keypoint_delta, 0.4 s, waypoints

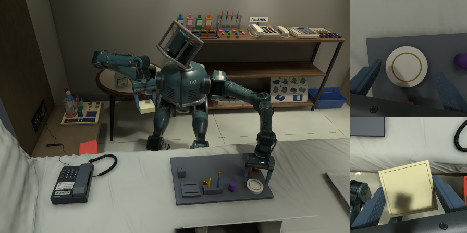R -117 713 1083, 9 96 -25, -93 -1 -36, 74. L 401 903 779, -5 97 -25, -99 0 17, 85. Base. Camera 1547, 2 59 81, 100 -4 0

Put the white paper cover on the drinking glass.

R500500500496499499504499502 L499530497504501499504499503 B500500500
